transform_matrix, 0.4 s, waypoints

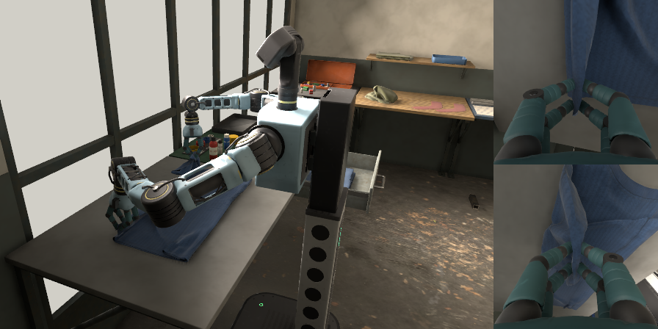R 505 -219 881, -11 12 -99, -91 -41 5, 0, tips 19 -7 132, 19 8 133, -19 7 133, -19 -9 133. L 536 250 796, 15 0 -99, -99 -2 -15, 0, tips 19 9 128, 19 -6 128, -19 -8 128, -19 8 128. Base. Camera -223 1137 1512, 31 -86 -40, -94 -35 3
right matrix: 0.393 -0.913 -0.108 0.505 -0.906 -0.405 0.125 -0.219 -0.158 0.049 -0.986 0.881; gripper: 0.000; thumb: 0.019 -0.007 0.132; index: 0.019 0.008 0.133; middle: -0.019 0.007 0.133; ring: -0.019 -0.009 0.133
left matrix: 0.015 -0.989 0.148 0.536 -1.000 -0.016 -0.004 0.250 0.006 -0.148 -0.989 0.796; gripper: 0.000; thumb: 0.019 0.009 0.128; index: 0.019 -0.006 0.128; middle: -0.019 -0.008 0.128; ring: -0.019 0.008 0.128
base: 0.000 0.000 0.000

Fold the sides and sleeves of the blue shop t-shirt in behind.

right matrix: 0.401 -0.899 -0.177 0.500 -0.845 -0.437 0.308 -0.218 -0.355 0.026 -0.935 0.886; thumb: 0.019 0.025 0.110; index: 0.019 -0.036 0.096; middle: -0.019 -0.037 0.095; ring: -0.019 0.034 0.097
left matrix: 0.015 -0.987 0.160 0.540 -1.000 -0.015 -0.001 0.256 0.003 -0.160 -0.987 0.798; thumb: 0.019 -0.013 0.115; index: 0.019 0.025 0.104; middle: -0.019 0.024 0.104; ring: -0.019 -0.025 0.103
